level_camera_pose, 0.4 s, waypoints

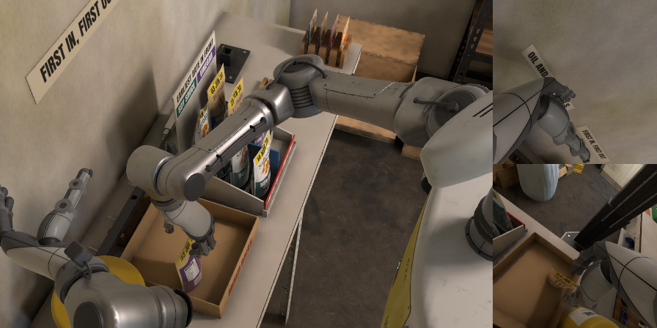R -125 1088 651, -32 94 12, 88 34 -32, 46, tips 14 20 134, 25 82 136, 7 82 135, -12 82 131. L -273 655 469, -9 -2 100, 97 -24 8, 104, tips 9 10 133, 25 -112 135, 7 -113 135, -11 -113 131. Base. Camera 1294, 0 79 61, 100 0 0
R469772413468594512588534468046t500500500i500500500m500500500r500500500 L432664367491498600597476508104t500500500i500500500m500500500r500500500 B500500500

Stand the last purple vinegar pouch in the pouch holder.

R468793412468594512587534466045
